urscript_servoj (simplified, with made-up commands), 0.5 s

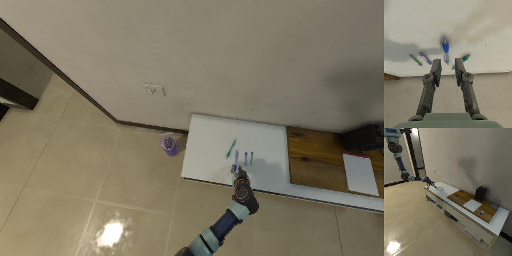R joints 41 -4 90 27 -57 133, 376 -214 53, 61 -4 -79, 6 100 0, 25. Torso joints 47. Base. Camera 255 9 865, 36 6 -93, 16 -99 0
servoj([0.7221, -0.0714, 1.5694, 0.4666, -1.0008, 2.3256])
rq_move(190)
set_torso([0.047])
set_base([0.000, 0.000, 0.0000])

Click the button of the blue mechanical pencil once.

servoj([0.7394, -0.0487, 1.4333, 0.5138, -0.9065, 2.2290])
